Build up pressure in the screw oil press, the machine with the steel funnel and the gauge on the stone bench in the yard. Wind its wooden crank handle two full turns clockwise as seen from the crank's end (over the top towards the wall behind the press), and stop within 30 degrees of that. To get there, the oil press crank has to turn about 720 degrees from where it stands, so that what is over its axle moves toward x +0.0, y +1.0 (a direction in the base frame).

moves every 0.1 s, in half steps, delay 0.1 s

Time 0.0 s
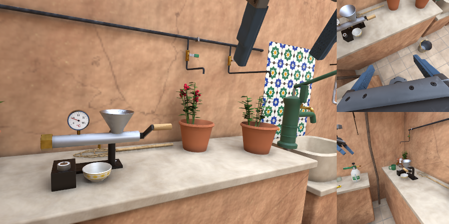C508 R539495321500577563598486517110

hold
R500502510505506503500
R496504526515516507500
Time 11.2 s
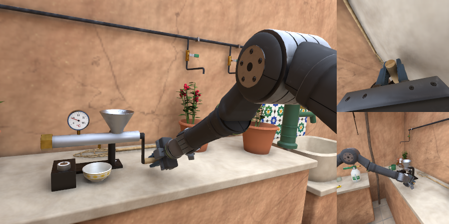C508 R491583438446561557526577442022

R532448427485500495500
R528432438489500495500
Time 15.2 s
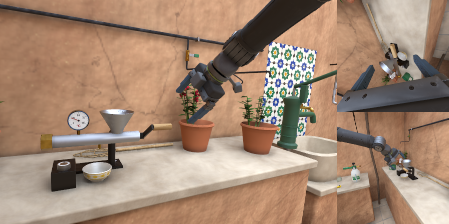C508 R515522406449569551530570435110

done
